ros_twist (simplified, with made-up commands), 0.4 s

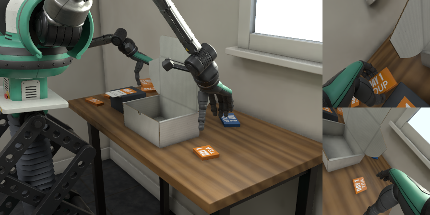R 372 -443 918, 0 1 -100, 89 46 0, 96, tips 15 -12 123, 21 106 124, 4 106 125, -13 107 122, -28 104 102. L 503 121 883, 1 0 -100, -95 31 -1, 53, tips 15 -11 124, 21 -79 125, 4 -79 125, -12 -78 122, -28 -75 109. Base. Camera -264 -1186 1298, 51 79 -33, 84 -55 -2

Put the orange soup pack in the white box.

right_twist: {linear: {x: 0.022, y: 0.051, z: -0.085}, angular: {x: -0.01, y: 0.01, z: 0.71}}
right_gripper: {position: 0.096}
right_thumb: {thumb_x: 0.000, thumb_y: 0.000, thumb_z: 0.000}
right_index: {index_x: 0.000, index_y: 0.000, index_z: 0.000}
right_middle: {middle_x: 0.000, middle_y: 0.000, middle_z: 0.000}
right_ring: {ring_x: 0.000, ring_y: 0.000, ring_z: 0.000}
right_little: {little_x: 0.000, little_y: 0.000, little_z: 0.000}
left_twist: {linear: {x: -0.199, y: -0.094, z: 0.047}, angular: {x: -0.02, y: -0.01, z: 0.19}}
left_gripper: {position: 0.038}
left_thumb: {thumb_x: 0.000, thumb_y: 0.000, thumb_z: 0.000}
left_index: {index_x: 0.000, index_y: 0.000, index_z: 0.000}
left_middle: {middle_x: 0.000, middle_y: 0.000, middle_z: 0.000}
left_ring: {ring_x: 0.000, ring_y: 0.000, ring_z: 0.000}
left_little: {little_x: 0.000, little_y: 0.000, little_z: 0.000}
cmd_vel: {linear: {x: 0.000, y: 0.000}, angular: {z: 0.000}}
